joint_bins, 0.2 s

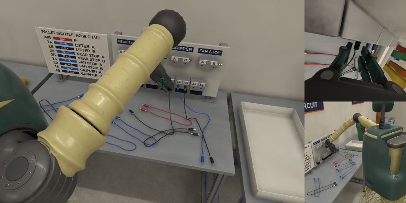R joints 111 1 37 80 -88 -69 46, 891 -48 911, 33 -52 -79, 34 -71 61, 28. Torso joints 687. Base. Camera 3 -553 1665, 62 43 -65, 59 -81 3

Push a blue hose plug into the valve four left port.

131 128 128 133 128 128 131 63 128 128 128 128
